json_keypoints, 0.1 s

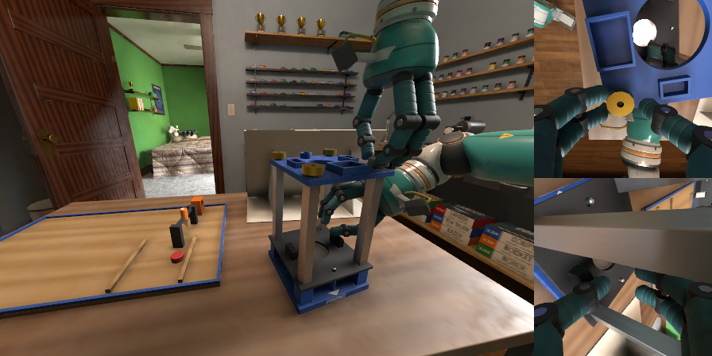R 528 13 98, -23 78 -58, -17 56 81, 22, tips 0 -20 145, 12 19 146, -12 19 146. L 491 -36 244, 0 0 -100, 90 44 0, 28, tips 0 24 145, 12 -22 146, -12 -22 146. Base. Head 19 17. Camera 195 31 285, 90 32 -30, 33 -94 0
{"right": {"points": [555.4, -80.6, 167.6, 531.2, 1.3, 80.8, 524.2, 24.6, 114.8], "thumb": [0.0, -20.0, 145.4], "index": [11.5, 18.9, 146.5], "middle": [-11.5, 18.9, 146.5]}, "left": {"points": [491.2, -35.9, 363.9, 512.6, -25.8, 243.8, 469.3, -47.0, 244.0], "thumb": [0.0, 23.6, 145.0], "index": [11.5, -21.7, 146.1], "middle": [-11.5, -21.7, 146.5]}, "base": [0.0, 0.0, 0.000], "head": [0.339, 0.301]}

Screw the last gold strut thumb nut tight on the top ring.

{"right": {"points": [555.4, -80.4, 167.0, 531.4, 0.9, 79.2, 523.9, 25.5, 115.3], "thumb": [0.0, -22.4, 146.1], "index": [11.5, 18.8, 146.2], "middle": [-11.5, 18.8, 146.2]}, "left": {"points": [490.6, -34.9, 357.9, 504.2, -15.7, 237.8, 477.0, -55.3, 238.0], "thumb": [0.0, 22.8, 145.1], "index": [11.5, -21.9, 146.1], "middle": [-11.5, -21.8, 146.4]}, "base": [0.0, 0.1, 0.000]}
